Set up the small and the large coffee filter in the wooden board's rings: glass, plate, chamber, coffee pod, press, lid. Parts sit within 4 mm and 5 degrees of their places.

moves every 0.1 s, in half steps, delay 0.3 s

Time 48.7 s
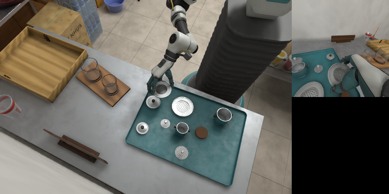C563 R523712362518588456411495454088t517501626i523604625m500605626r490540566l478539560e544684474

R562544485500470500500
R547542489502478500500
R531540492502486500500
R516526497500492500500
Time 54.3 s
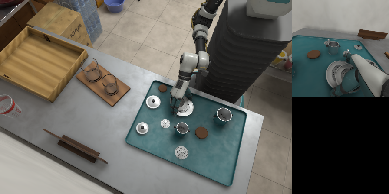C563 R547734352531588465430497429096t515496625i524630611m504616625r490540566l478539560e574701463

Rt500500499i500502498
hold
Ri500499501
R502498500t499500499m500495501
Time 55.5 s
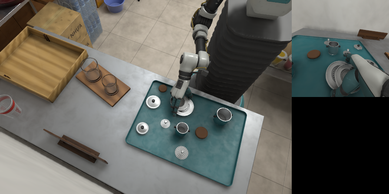C563 R547734352531588465430496429096t514496623i524631610m504614625r490540566l478539560e574701463

Rt500507501
Rt499506501i500501499m500493502
hold
hold
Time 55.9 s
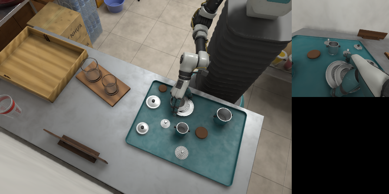C563 R547734352531588465430496429096t515498624i524631610m504615625r490540566l478539560e574701463

Rt499506501i500499501
Ri500499501
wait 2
R492478502500504500500
R478458504500508500500
R451442508500518500500
R427436515500528500500
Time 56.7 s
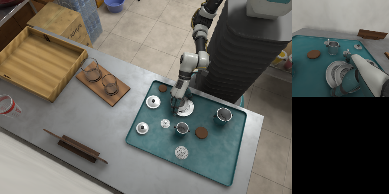C563 R547733353531588465429497430096t515498625i524630610m504615625r490540566l478539560e574701463

R410436520500534500500
R405442525500538500500
R406450527500540500500
R408454529500540500500
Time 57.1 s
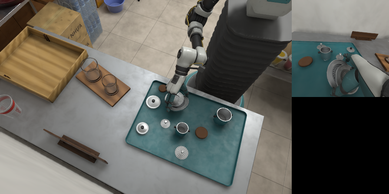C563 R535723355526588461420497440096t515498625i524630610m504615625r490540566l478539560e559695466

R408460531500540500500
R410464530500540500500
R411468532500542502500
R415468533500542502500
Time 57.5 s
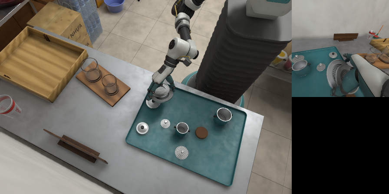C563 R515713360514588455407497464096t515498625i524630610m504615625r490540566l478539560e541683471

R415470535500540500500
R417474535502540500500
R418476537502540500500
R422478538500540500500
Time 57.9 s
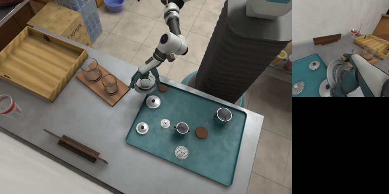C563 R494706368499588453400497496096t515498625i524630610m504615625r490540566l478539560e528668473

R422480540500540502500
R427482541500542502500
R427482543500542500500
R427484543500540500500
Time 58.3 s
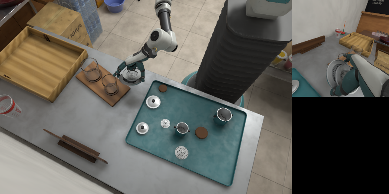C563 R479703375488588455402497520096t515498625i524630610m504615625r490540566l478539560e521656472

R428486545502540500500
R432488546502540500500
R434490548500540500500
R439492549500540502500
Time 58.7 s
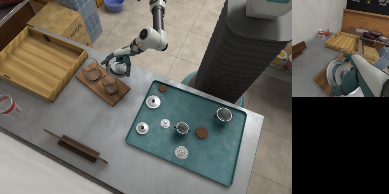C563 R462700384476588460412497547096t515498625i524630610m504615625r490540566l478539560e519654469

R444494548500538502500
R453496542502532500500
R464496536502526500500
R475498527500520502500
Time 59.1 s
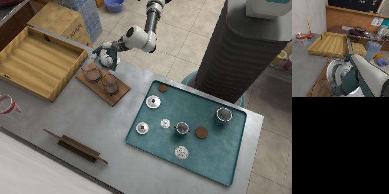C563 R448699394466588468429497570096t515498625i524630610m504615625r490540566l478539560e521659463

R489496516500512502500
R497496507
hold
hold
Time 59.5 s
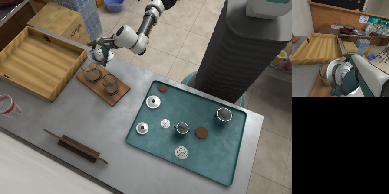C563 R441700400461589475441497581096t515498625i524630610m504615625r490540566l478539560e521662459

hold
hold
hold
R504494501
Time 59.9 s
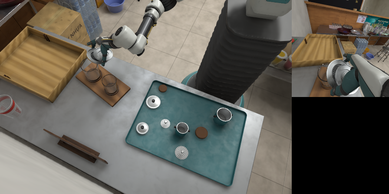C563 R440699401461589475442497582096t515498625i524630610m504615625r490540566l478539560e522662458

hold
hold
hold
R487494495505500493500
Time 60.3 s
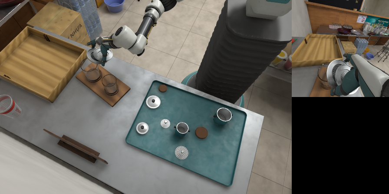C563 R441699401461589475442497581096t515498625i524630610m504615625r490540566l478539560e521662459

R471494487511500484500
R468498482514500479500
R470502482516500478500
R472502481516500480500
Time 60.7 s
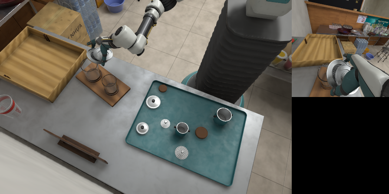C563 R439699400464590477442497581096t515498625i524630610m504615625r490540566l478539560e523664451

R474502485513500483500
R483502487511500485500
R491502494508500490500
R499500494505498493500
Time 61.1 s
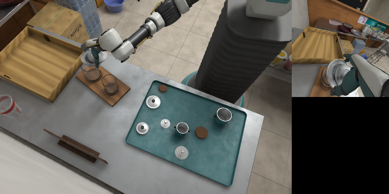C563 R431700397479597488442498581096t515498625i524630610m504615625r490540566l478539560e525660426

hold
hold
hold
hold
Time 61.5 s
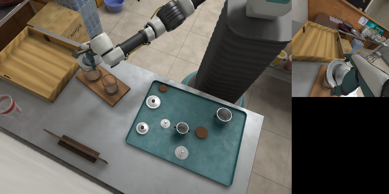C563 R429702395486599491441499581096t515498625i524630610m504615625r490540566l478539560e526648413

hold
R507494505500494502500
R507494505500486500500
R505496505500478500500
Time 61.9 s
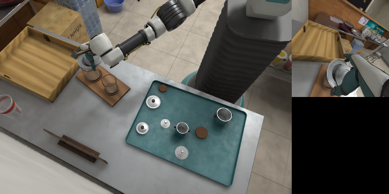C563 R429702395485599491441498581096t515498625i524630610m504615625r490540566l478539560e526648413

R505494505500474500500
R505496505502470498500
R505496503502468498500
R504496501504464497500
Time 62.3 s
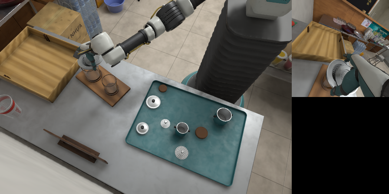C563 R429702395486599490433498574096t515498625i524630610m504615625r490540566l478539560e525657423

R504498499505464497500
R502498500505466497500
R500500500505468495500
R500500500505472497500
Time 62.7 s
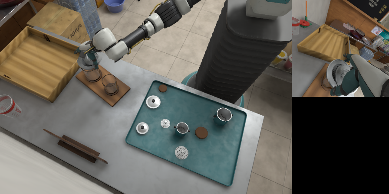C563 R430702395491599490415498553096t515498625i524630610m504615625r490540566l478539560e524661432

R502500500505474497500
R502500500505478497500
R502498500506484499500
R504498499504492499500
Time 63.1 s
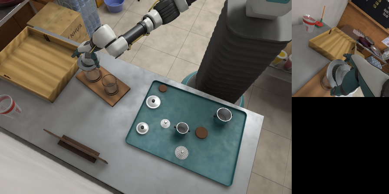C563 R429703395495600492407498537096t515498625i524630610m504615625r490540566l478539560e523661436

R504496501
hold
hold
hold
